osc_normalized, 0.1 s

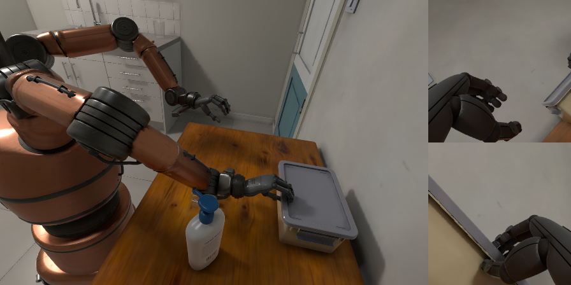R 514 -611 105, 62 -56 -55, 40 -38 83, 16, tips 12 23 104, 16 52 105, 3 52 105, -11 53 103. L 531 -279 181, 37 -76 -54, -24 49 -84, 34, tips 13 -16 105, 18 -62 105, 3 -63 105, -10 -63 102. Camera 130 -797 537, 48 65 -59, 83 -55 6

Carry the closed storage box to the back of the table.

[0.000, 0.000, 0.000, 0.000, 0.000, 0.000, 0.04, -0.001, -0.008, 0.000, 0.005, 0.007, -0.001, 0.000, 0.033, 0.006, 0.000, 0.000, 0.000, 0.000, 0.000, 0.000, 0.000, 0.000, 0.000, 0.16, 0.000, 0.000, 0.000, 0.000, 0.000, 0.000, 0.000, 0.000, 0.000, 0.000, 0.000, 0.000]
